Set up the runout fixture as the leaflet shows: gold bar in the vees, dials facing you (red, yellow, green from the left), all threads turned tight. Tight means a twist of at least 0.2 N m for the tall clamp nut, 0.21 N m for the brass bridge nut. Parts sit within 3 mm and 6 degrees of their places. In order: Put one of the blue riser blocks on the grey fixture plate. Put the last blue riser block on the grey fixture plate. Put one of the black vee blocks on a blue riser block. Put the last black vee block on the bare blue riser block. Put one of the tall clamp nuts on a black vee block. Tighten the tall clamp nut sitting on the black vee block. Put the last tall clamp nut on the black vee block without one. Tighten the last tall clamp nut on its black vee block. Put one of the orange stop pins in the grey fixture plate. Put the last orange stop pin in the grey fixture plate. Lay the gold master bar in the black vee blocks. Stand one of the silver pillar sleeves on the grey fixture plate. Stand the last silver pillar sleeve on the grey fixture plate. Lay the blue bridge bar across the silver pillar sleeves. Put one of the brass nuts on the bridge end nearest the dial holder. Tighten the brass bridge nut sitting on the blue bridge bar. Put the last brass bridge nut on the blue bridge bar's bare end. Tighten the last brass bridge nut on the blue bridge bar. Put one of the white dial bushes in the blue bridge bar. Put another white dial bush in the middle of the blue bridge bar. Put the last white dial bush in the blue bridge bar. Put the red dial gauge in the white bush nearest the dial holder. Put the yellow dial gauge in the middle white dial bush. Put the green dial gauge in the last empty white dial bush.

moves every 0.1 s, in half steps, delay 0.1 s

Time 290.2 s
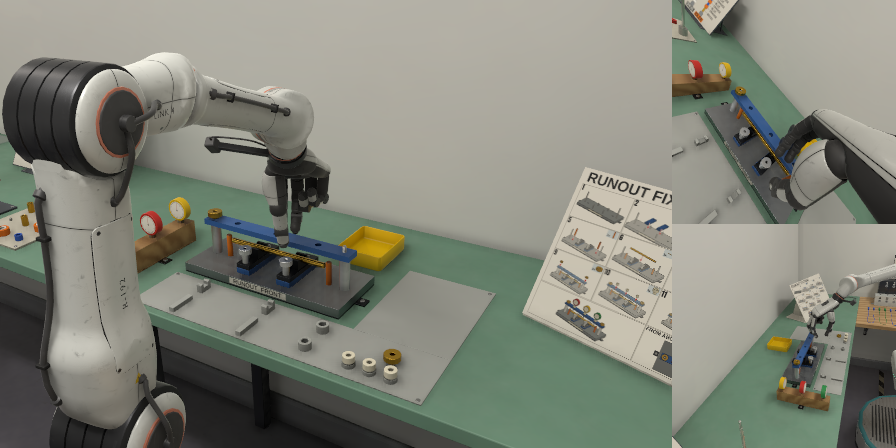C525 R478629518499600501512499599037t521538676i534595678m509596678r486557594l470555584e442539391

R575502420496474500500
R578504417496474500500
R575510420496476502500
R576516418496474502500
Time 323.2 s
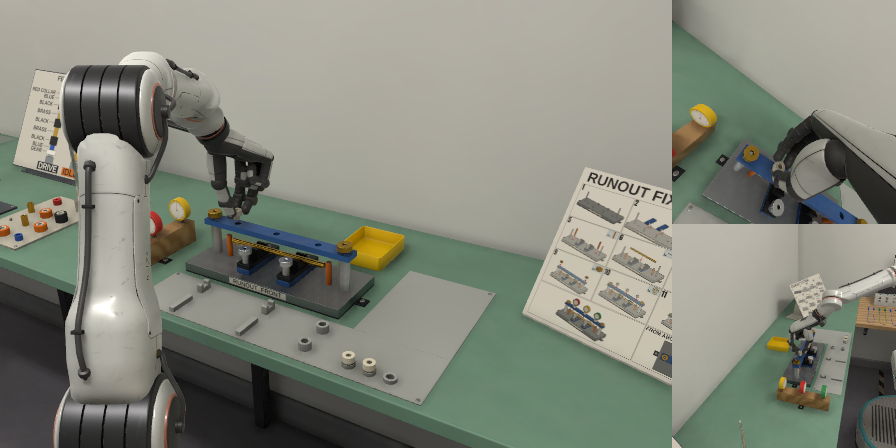C525 R449633554499600498550502587012t521550676i534584678m509583677r486561580l469559572e440546422

R501498497
hold
R501500497
R502502495502500499500
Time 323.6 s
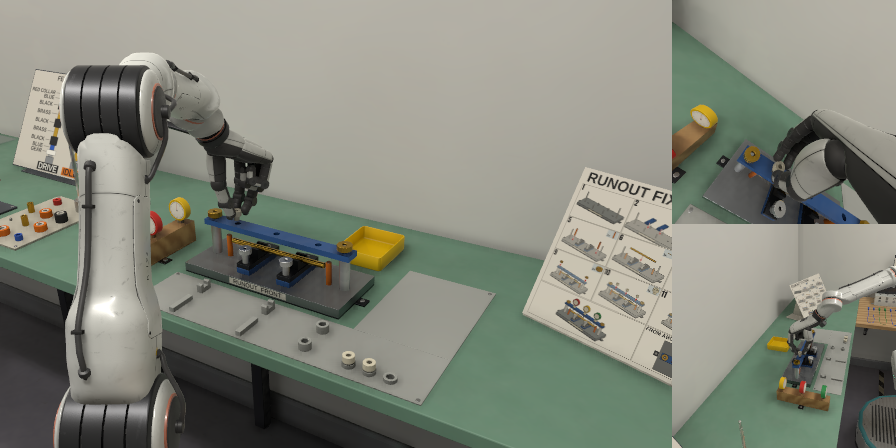C525 R449633554499600499550501587012t521550676i534584678m509583677r486561580l469559572e440546422

R504504494
R502504495503500501500
R501506497
R501508497
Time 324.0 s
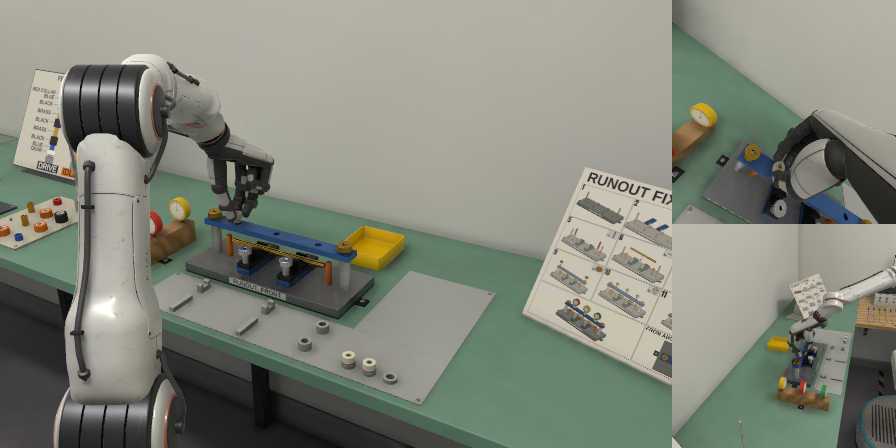C525 R450634554499600500550500587012t521550676i534584678m509583677r486561580l469559572e440546421

R501506497
R500506496
R501506497
R499506498
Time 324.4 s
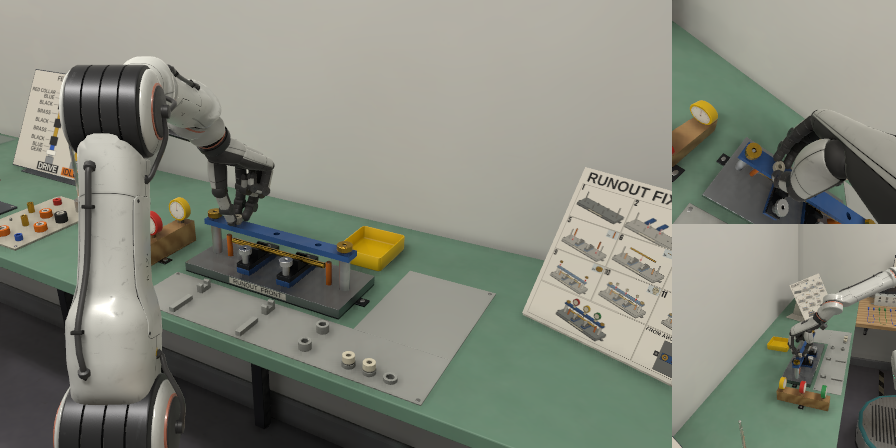C525 R450637554499600500550500587012t521550676i534584678m509583677r486561580l469559572e440546421

R501506497
hold
R501498497
hold
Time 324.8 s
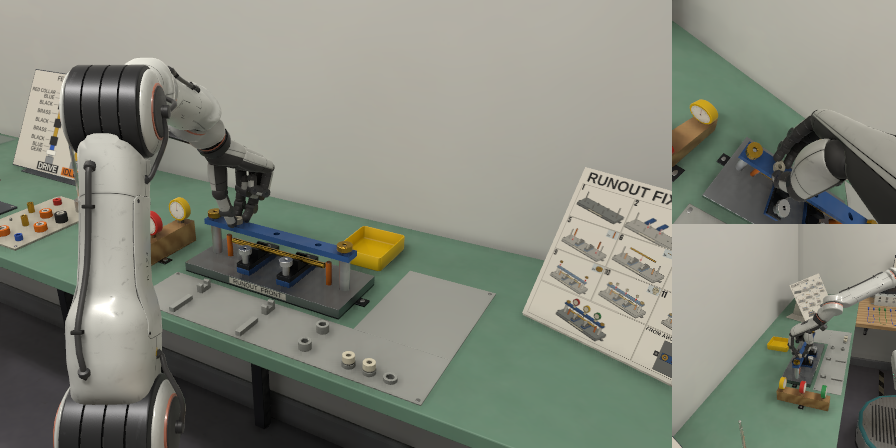C525 R450637554499600501550500587012t521550676i534584678m509583677r486561580l469559572e440546422

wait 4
Rt501507498
Rt500503500i500498500m500499500
Rt500499500i500501500m500501500
hold
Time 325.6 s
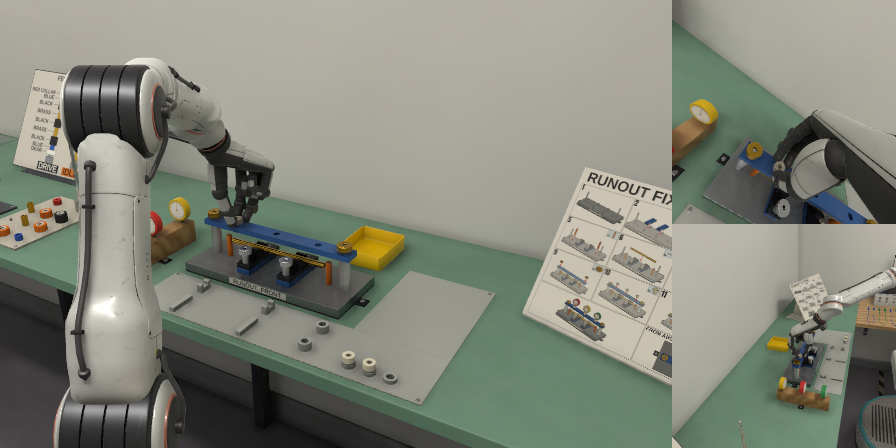C525 R450637554499600500550500587013t521550676i534584678m509583677r486561580l469559572e440546422

Rt500499500i500502500m500502500
Rt500498500i500503500m500503500
Rt500496500i500505500m500504500
Ri500505500
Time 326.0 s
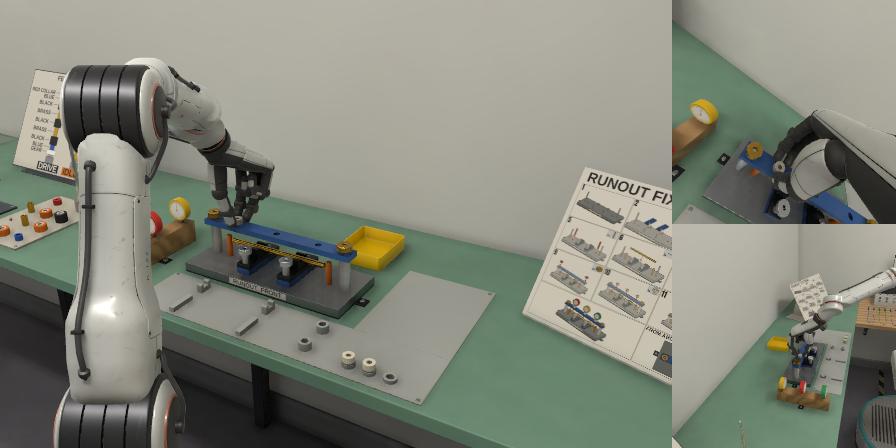C525 R450637554499600500550500587017t521547677i534586678m509586677r486561580l469559572e440546422

Ri500501500m500502500r500499501l500499501
hold
R500496496t501499500i500499500m500502500r500499502l500499502
R506480489t501498500i500501500m500502500r500497504l500500504
R513460479500496500500t500498500i500502500m500502501r500498508l501499504
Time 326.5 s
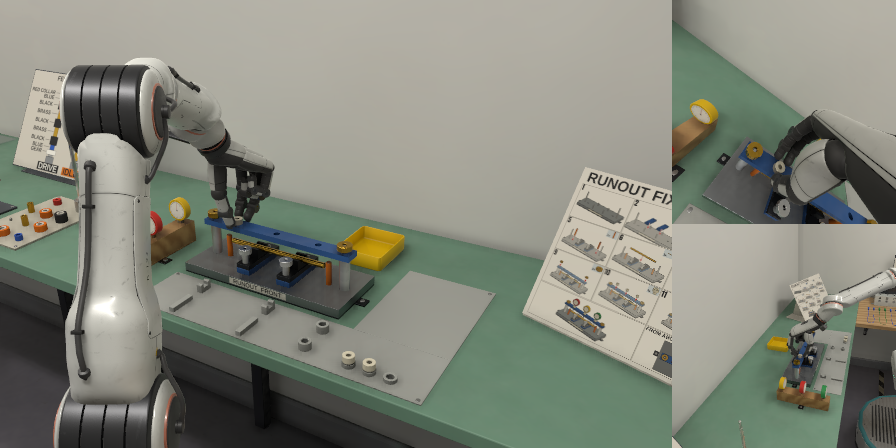C525 R450637554499600500550500587024t521544677i534589678m509589677r486560581l469558573e440546422

R530458453500492500500t500498500r500499507l502496505
R546472424500488500500r500499505l501497505
R557486409500486500500r500500503
R560494407500484500500r500500503l501500503
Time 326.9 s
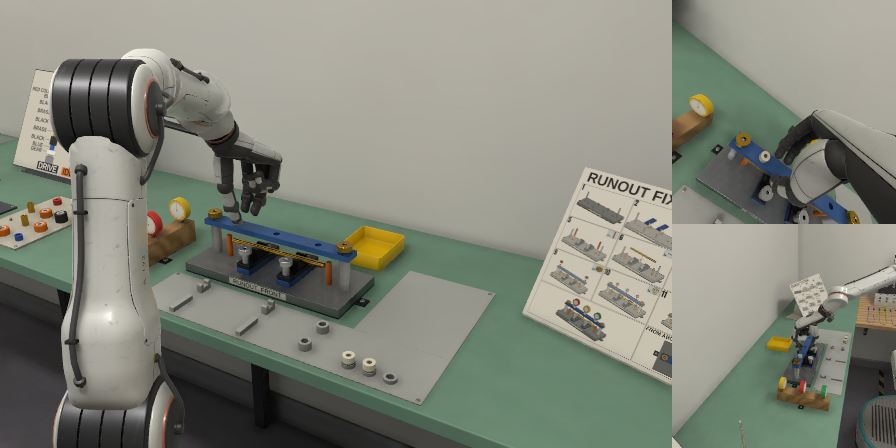C525 R456630544499600501545500589028t521542677i534591678m509591678r486557590l470555580e442542411

R562500406498484501500r500500503
R561500404497486499500l501500502
R561498404497486499500l500501502
R560498405498484501500
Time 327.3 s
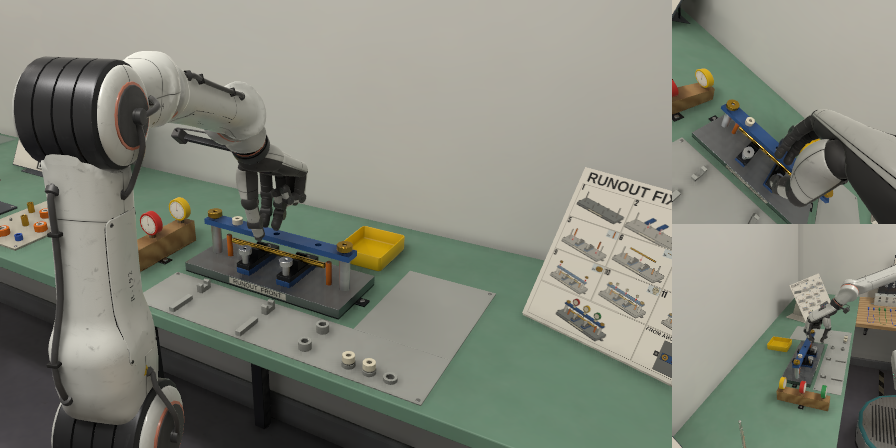C525 R469630524499600501534499594028t521542676i534591678m509591678r486557593l470554583e442539392

R561498404498484501500
R560500405497484499500
R560504405496484500500
R560508407496486500500
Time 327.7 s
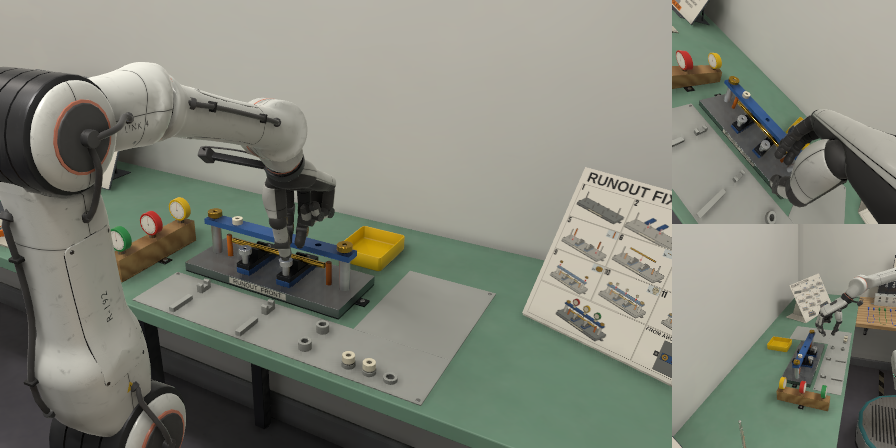C525 R482630504499600502522499598028t521542676i534591678m509591678r486557593l470555584e437539379

R559516410496486502500
R559524410496484502500
R556534413496486500500
R554544416496486500500
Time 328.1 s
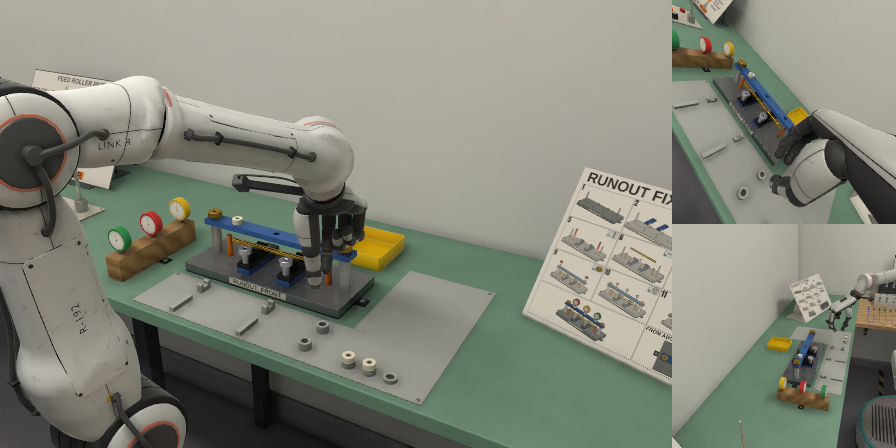C525 R495633484499600502510498599028t521542676i534591678m509591678r486557593l470555585e431540376

R544554429496488500500
R537562443496490500500
R523560462
R512550482496498502500
